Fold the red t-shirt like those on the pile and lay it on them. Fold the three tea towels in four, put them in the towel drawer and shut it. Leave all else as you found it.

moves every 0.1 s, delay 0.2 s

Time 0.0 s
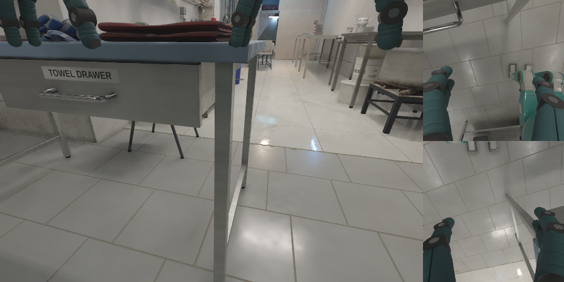C526 R528496309500600500413500550126t500425646i512574647m488574647e592447271 L454496316500600501587500450126t500575645i512426647m488426647e383454298 E530526

hold
R500498500 L500498500
R500494500e499501500 L500495500e500497500
R500489500e498500500 L500490500e501493501
R500485500e498496499 L500485500e500487500
R500482500e497492499 L500481500e500484500
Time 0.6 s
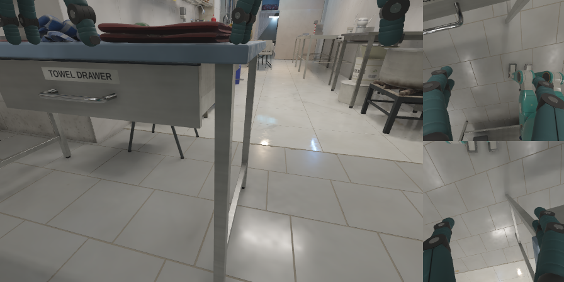C526 R528495309500600500413500550126t500425646i512574647m488574647e592448271 L454495316500600501587500450126t500575645i512426647m488426647e383455298 E530526

R500477500501500500500e497489499 L500477499500500500500e501483501
R500477500e497486498 L500477500e501483501
R500481500e497485498 L500481500e500481499
R500483500e497486498 L500483500e499481498
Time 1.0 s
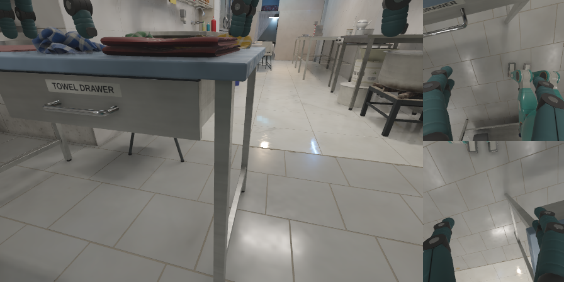C526 R528493308500600501413500549126t500425646i512574647m488574647e590452271 L454493316501600501587500450126t500575645i512426647m488426647e384456298 E530526

R500482500e497486498 L500483500e500482499
R500481500e497485498 L501482501501500500500e500481499
R500482500e497485498 L500482500e500482499
R500481500e497483498 L500480500e499480499
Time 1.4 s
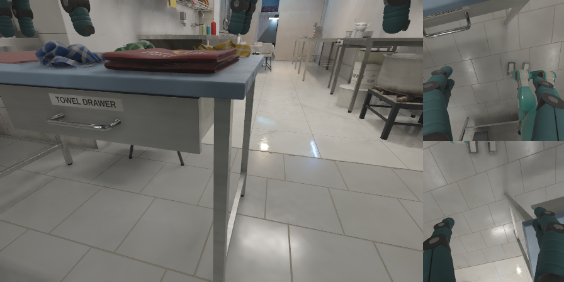C526 R527492308500600501413500549126t500425646i512574647m488574647e589453269 L454493315501600501587500450126t500575645i512426647m488426647e383455297 E530526

R500479500e497481497 L500478500e499477498
R500479500500500499500e497480497 L500479500e499475497
R500480500e497482497 L500481500e499478497
R500483500e498485497 L500483500500500499500e499482498
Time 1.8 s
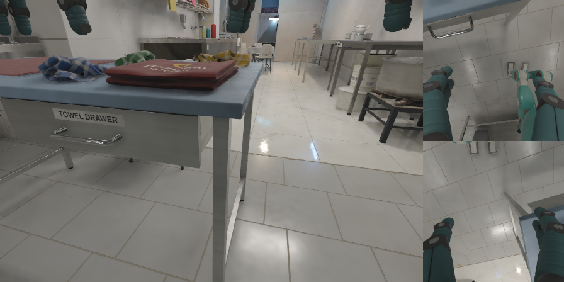C526 R527492307500600501413500549126t500425646i512574647m488574647e588454267 L453493315501600502587500451126t500575645i512426647m488426647e383455296 E530526

R500480500501500500500e498482496 L500481500e499478497
R500479500e498480495 L500480500e499473496
R500479500e497479495 L500479499e499472496
R500481500e496480495 L500480500501500500500e499472496
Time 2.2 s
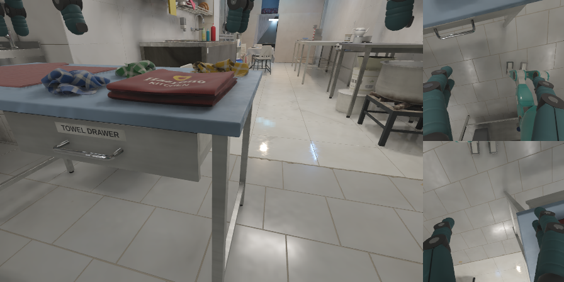C526 R526492306501600501413500549126t500425646i512574647m488574647e586455265 L453493314501600502587500450126t500575645i512426647m488426647e382454293 E530526

R499481500e496479494 L500481500e499470495
R500480500e495479493 L500481500e499468494
R500479499e495479492 L500480499e499464492
R500481500e494479491 L500481499e500463491
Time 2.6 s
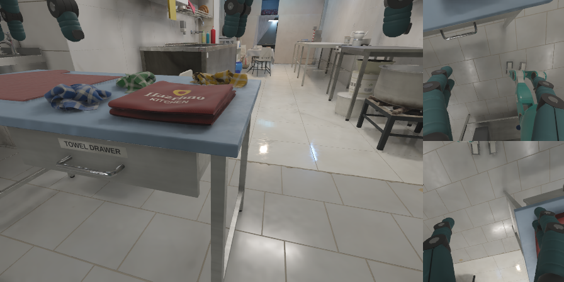C526 R526493305501600501413500549126t500425646i512574647m488574647e583456261 L452495312501600503587500451126t500575645i512426647m488426647e381452290 E530526

R500483500e493480490 L500482499e501460490
R500482500e491480489 L500481500e502453487
R500484500e490481487 L500483500e506443483
R500488500e488484486 L499487500499500500500e513432479
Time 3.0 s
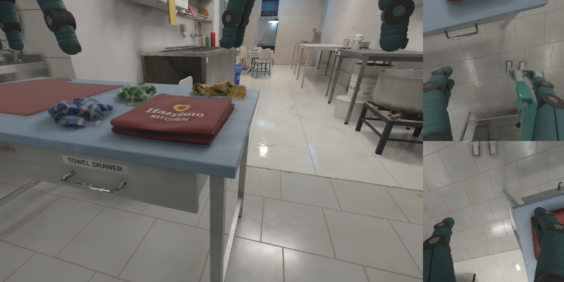C526 R525496303501600501413500549126t500425646i512574647m488574647e580459256 L452498311501600503587500450126t500575645i512426647m488426647e380447285 E530526

R500494500499500500500e488490488 L499492501e518438481
R500501500499500501500e492500494 L500498501499500501500e516463489
R501505501499500501500e498507499 L501503501e508488499
hold
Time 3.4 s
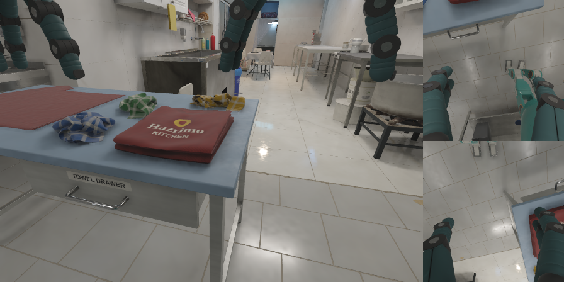C526 R525503303501600500413500549126t500425646i512574647m488574647e574463250 L451504311501600502587500450126t500575645i512426647m488426647e385430276 E530526

hold
hold
hold
R500498500 E506500
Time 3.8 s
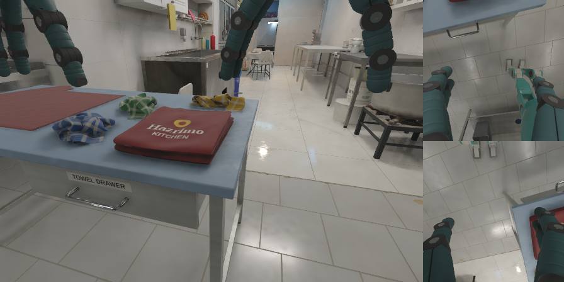C526 R525505303500600500413500549126t500425646i512574647m488574647e574465250 L451505311500600501587500450126t500575645i512426647m488426647e388427276 E530526

E524499
E545499
E554499
E543499
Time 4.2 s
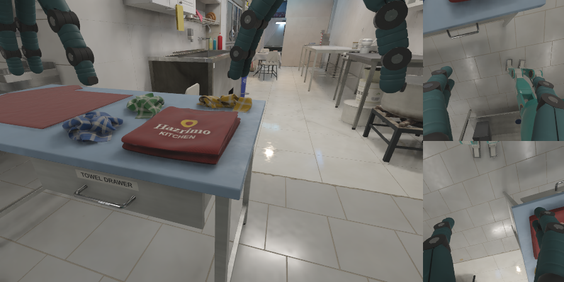C526 R529505302500600500416500554126t500425646i512574647m488574647e575465246 L456505314500600501584500446126t500575645i512426647m488426647e391427282 E533526

hold
hold
hold
hold
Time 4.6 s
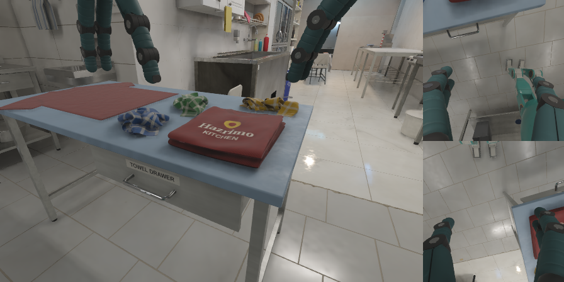C525 R542505296500600500426500568126t500425646i512574647m488574647e578465233 L473505320500600501573500432126t500575645i512426647m488426647e403427301 E543526

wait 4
B500502500
B500503500
B500505501
B500506501
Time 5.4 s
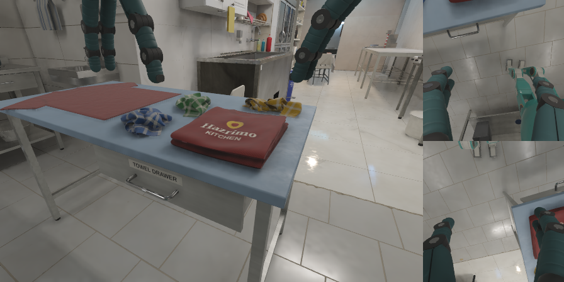C525 R543504296500600500427500568126t500425646i512574647m488574647e578465233 L473505320500600501573500432126t500575645i512426647m488426647e403427301 E543526

B501508501
B501509501
B501510502
B500511502
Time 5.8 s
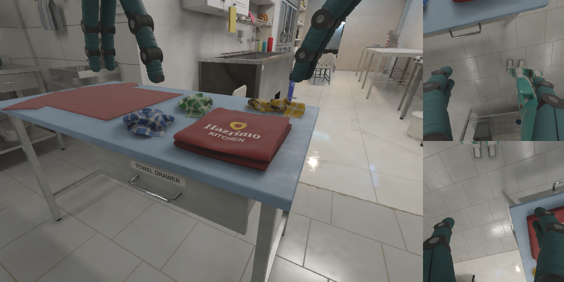C525 R543504296500600500427500568126t500425646i512574647m488574647e578465233 L473505320501600501573500432126t500575645i512426647m488426647e403427301 E543526

B500513502
B501515502
B501516502
B501517502
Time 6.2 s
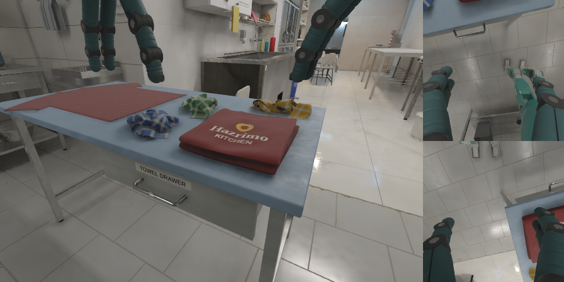C525 R543504296500600500427500568126t500425646i512574647m488574647e579465232 L473505320501600501573500432126t500575645i512426647m488426647e404427301 E543526

B501518502
B501519503
B501521503
B501522503
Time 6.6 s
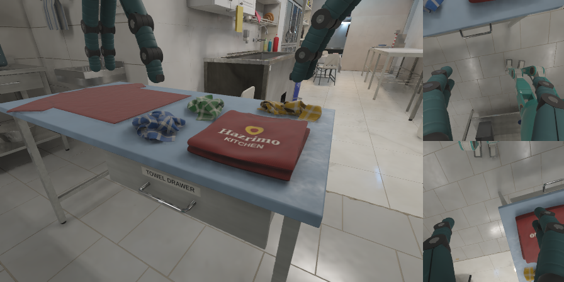C525 R543504296500600500427500568126t500425646i512574647m488574647e579465232 L473505320501600501573500432126t500575645i512426647m488426647e404427301 E543526

B501523503
B501525503
B501526503
B501527504
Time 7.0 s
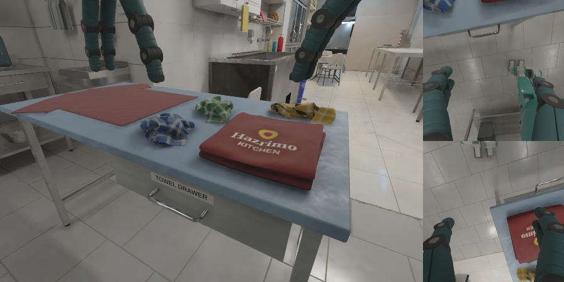C525 R543504296500600500427500568126t500425646i512574647m488574647e579465232 L473505320501600501573500432126t500575645i512426647m488426647e404427300 E543526

B501527504
B501528504
B502530504
B502531504
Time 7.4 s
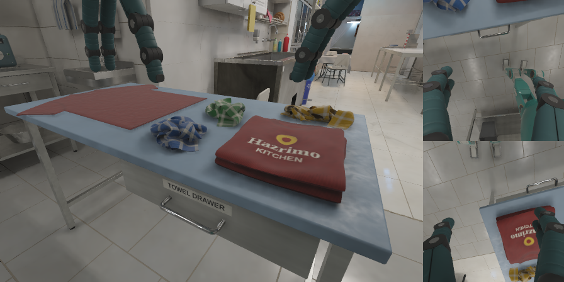C525 R543504296500600500427500568126t500425646i512574647m488574647e580465231 L473505320501600501573500432126t500575645i512426647m488426647e404427300 E543526

B502532504
B501532504
B501533505
B501534505
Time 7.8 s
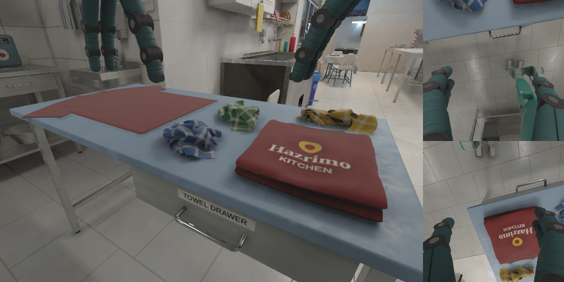C525 R543504296500600500427500568126t500425646i512574647m488574647e580465231 L473505320501600501573500432126t500575645i512426647m488426647e404427300 E543526

B502535505
B502536505
B502536505
B502537505
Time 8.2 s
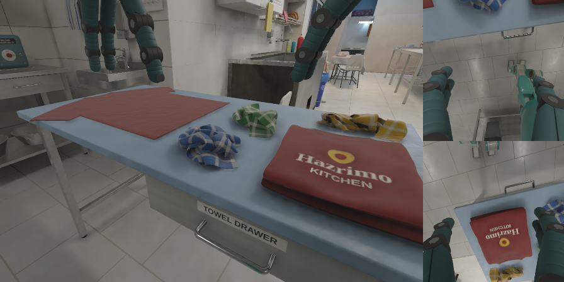C525 R543504296500600500427500568126t500425646i512574647m488574647e580465231 L473505320501600501573500432126t500575645i512426647m488426647e405427300 E543526

B502537505
B501538505
B501538505
B502539505
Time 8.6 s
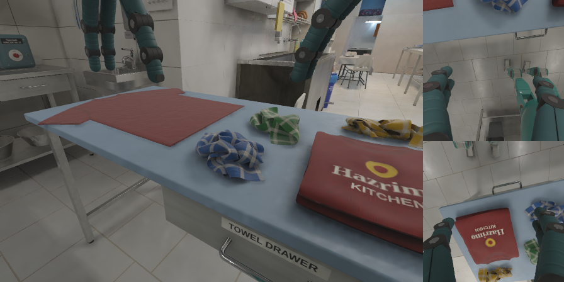C525 R543504296500600500427500568126t500425646i512574647m488574647e580465231 L473505320501600501573500432126t500575645i512426647m488426647e405427300 E543526

B502540505
B502540505
B502540506
B502540506
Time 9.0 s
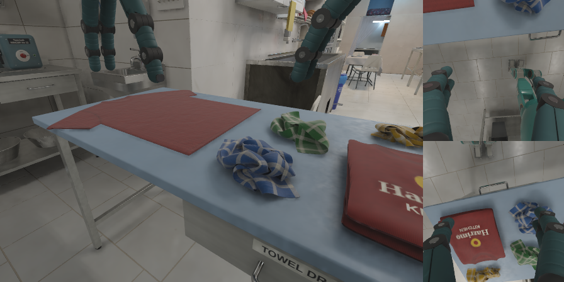C525 R543504296500600500427500568126t500425646i512574647m488574647e580464231 L473505320501600501573500432126t500575645i512426647m488426647e405427300 E543526

B502540505
B502540505
B502541506
B501541506
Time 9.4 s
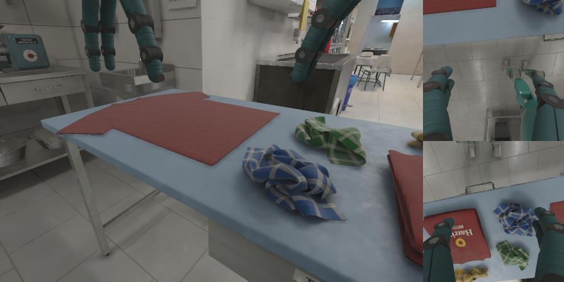C525 R543504296500600500427500568126t500425646i512574647m488574647e580465231 L473505320501600501573500432126t500575645i512426647m488426647e405427300 E543526

B501541506
B502541505
B502540505
B502540505
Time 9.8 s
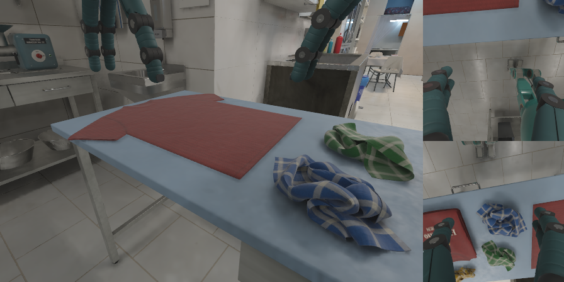C525 R543504296500600500427500568126t500425646i512574647m488574647e580465231 L473505320501600501573500432126t500575645i512426647m488426647e405427300 E543526

B502540506
B502540506
B502540505
B502539505
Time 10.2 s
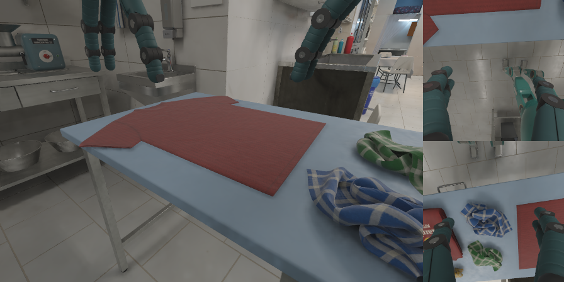C525 R543504296500600500427500568126t500425646i512574647m488574647e580465231 L473505320501600501573500432126t500575645i512426647m488426647e405427300 E543526

L500500500 B502539505
B501538505
B501538505
B502537506
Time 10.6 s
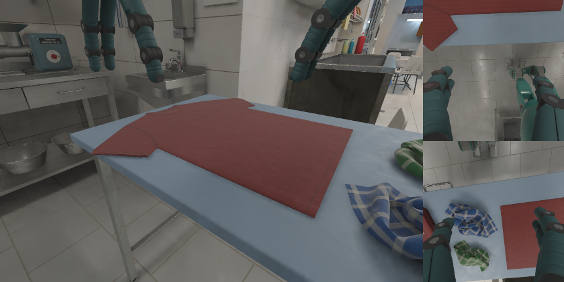C525 R543504296500600500427500568126t500425646i512574647m488574647e578464233 L473505320501600501573500432126t500575645i512426647m488426647e403428301 E543526

B502537506
B502536505
B502535504
B501535504
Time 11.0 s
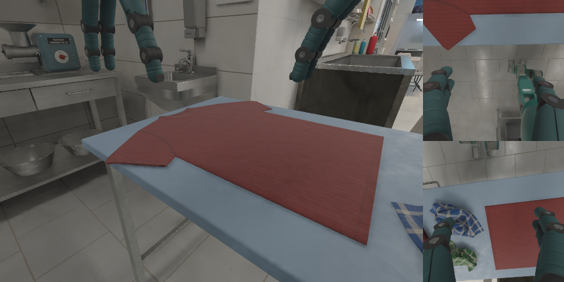C525 R543504296500600500427500568126t500425646i512574647m488574647e580464231 L473505320501600501573500432126t500575645i512426647m488426647e404428300 E543526

B501534505
B502533505
B502533504
B501532504
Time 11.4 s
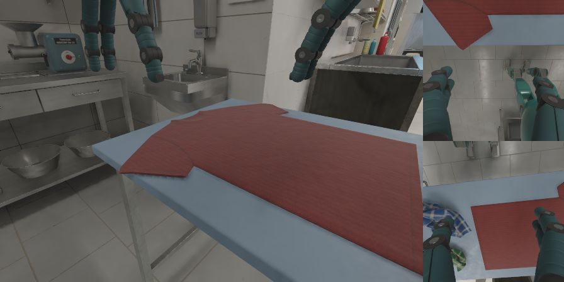C525 R543504296500600500427500568126t500425646i512574647m488574647e580465231 L473505320501600501573500432126t500575645i512426647m488426647e405428300 E543526

B501531504
B501529504
B502528504
B502527504
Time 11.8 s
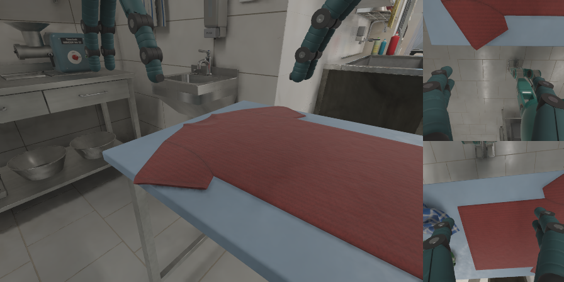C525 R543504296500600500427500568126t500425646i512574647m488574647e580465231 L473505320501600501573500432126t500575645i512426647m488426647e404428300 E543526

B501527504
B501526503
B501524503
B501523503
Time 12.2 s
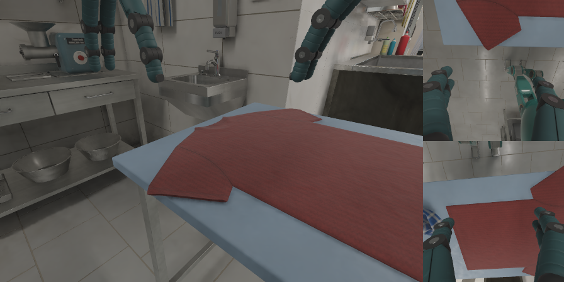C525 R543504296500600500427500568126t500425646i512574647m488574647e579465233 L473505320501600501573500432126t500575645i512426647m488426647e403428301 E543526

B501521503
B501520503
B501520503
B501519503
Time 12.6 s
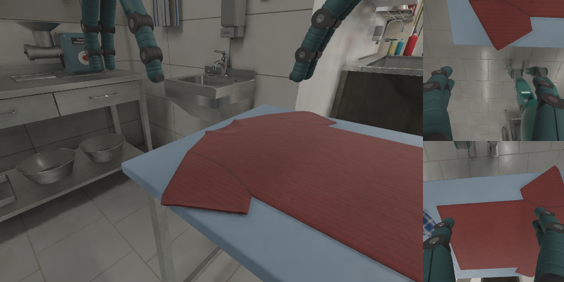C525 R543504296500600500427500568126t500425646i512574647m488574647e579464232 L473505320501600501573500432126t500575645i512426647m488426647e404428300 E543526

B501517502
B501515502
B501514502
B500512502
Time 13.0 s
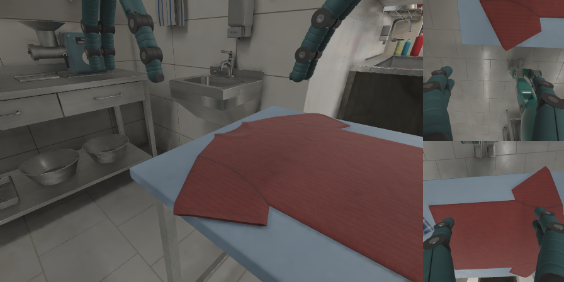C525 R543504296500600500427500568126t500425646i512574647m488574647e579464232 L473505320501600501573500432126t500575645i512426647m488426647e404428300 E543526

B500511501
B500510501
B501509501
B501507501
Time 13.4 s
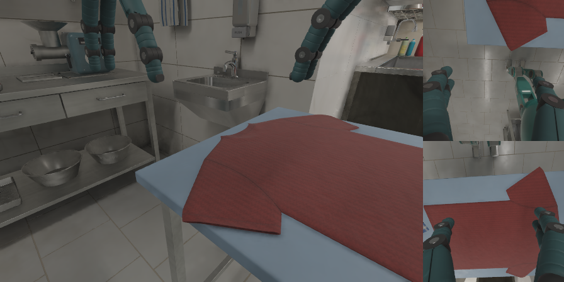C525 R543504296500600500427500568126t500425646i512574647m488574647e579465232 L473505320501600501573500432126t500575645i512426647m488426647e403428301 E543526

B500506501
B500505501
hold
B500501500
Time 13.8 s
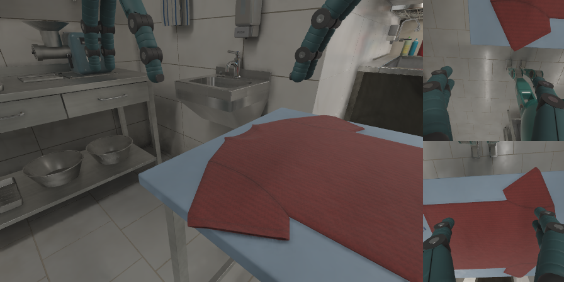C525 R543504296500600500427500568126t500425646i512574647m488574647e579464232 L473505320501600501573500432126t500575645i512426647m488426647e403428301 E543526

hold
hold
hold
hold
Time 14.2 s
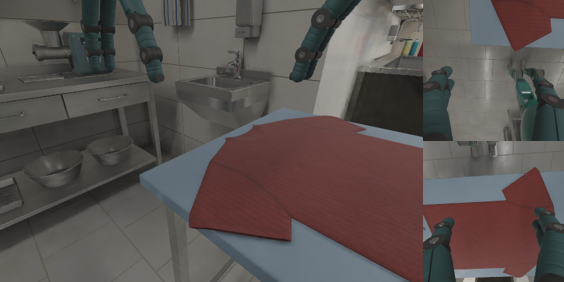C525 R543504296500600500427500568126t500425646i512574647m488574647e578465233 L473505320501600501573500432126t500575645i512426647m488426647e403428301 E543526

E492502
E468506
E435513
E404519
E384523
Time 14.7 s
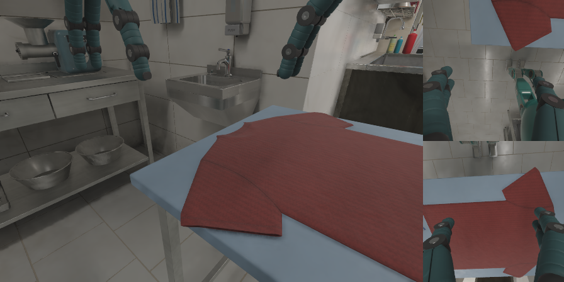C526 R537504299500600500422500562126t500425646i512574647m488574647e577464238 L466504318501600501578500437126t500575645i512426647m488426647e397427294 E539527

E381524
E396521
E426515
hold
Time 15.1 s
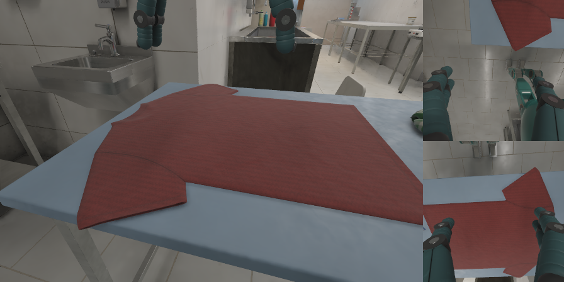C532 R498501307500600500402500519126t500425646i512574647m488574647e561461272 L426502291500600501598500480126t500575645i512426647m488426647e376424237 E511532

hold
hold
hold
hold
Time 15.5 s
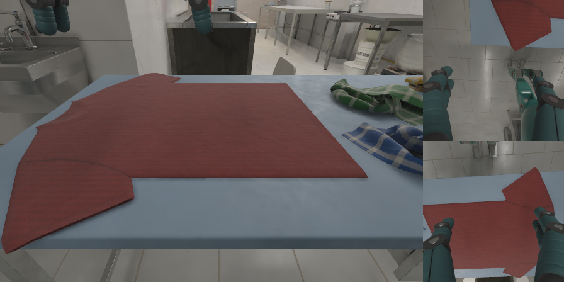C534 R482500305500600500400500500126t500425646i512574647m488574647e551460283 L414501275500600501600500500126t500575645i512426647m488426647e376423213 E500534

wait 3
L498500500500501500500
L494501500501502500500
L490501501501503499500
L487503501501505499500e490513492
L485505501502506499500e490516491
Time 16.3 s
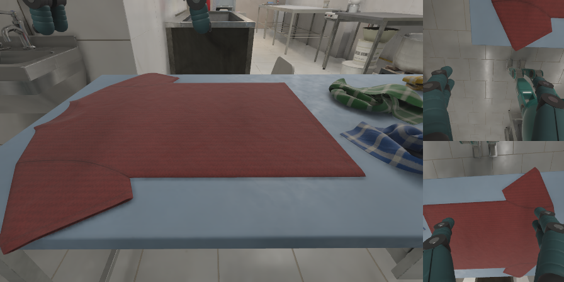C534 R482500305500600500400500499126t500425646i512574647m488574647e551460283 L413501275500600502600500499126t500575645i512426647m488426647e375425212 E500534

L485507501502508498500e487522491
L487510502502511497500e485529493
L489514503502513497500e486533496
L493519504501515497500e486537502
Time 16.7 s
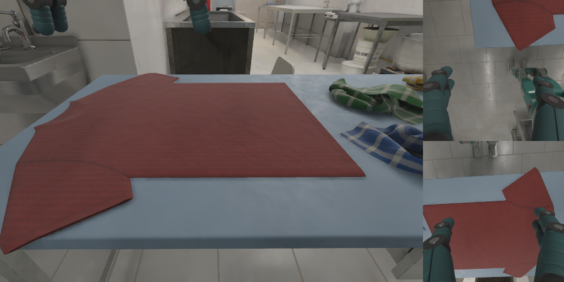C534 R482500305500600500400500499126t500425646i512574647m488574647e551461283 L407503276503600504599498489126t500575645i512426647m488426647e370433209 E500534

L499521506501517497500e488542508
L507522510501520497500e491542514
Re500501501 L513525510500523498500e496542520
L520527513500525498500e500541526
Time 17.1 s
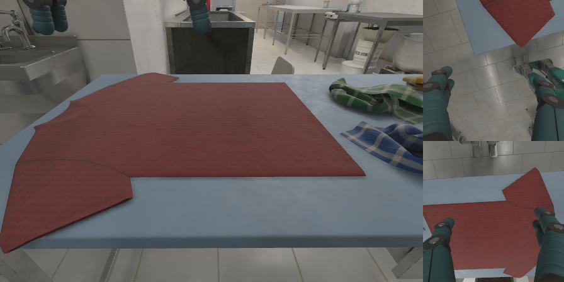C534 R482500305500600500400500499126t500425646i512574647m488574647e551460283 L404510278509599505594493467126t500575645i512426647m488426647e364449209 E500534

L526521516502527499500e505537530
L531521515501528500500e510536536
L535520515501529501500e514531539
L536514516502528502500e517523538
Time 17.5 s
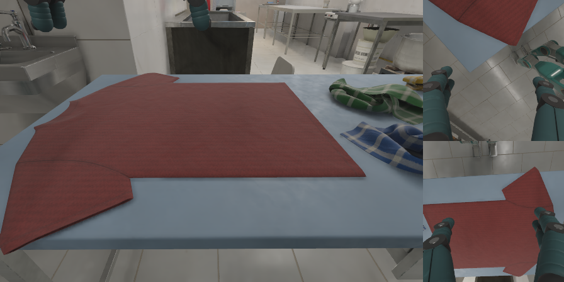C534 R482500305500600500400500499126t500425646i512574647m488574647e551460283 L412521283513599502575492434126t500575645i512426647m488426647e364467220 E500534

L536511514502528503500e519518538
L534508512502526504500e520513536
L532506510502523504500e520509532
L527502509502520504500e519505527
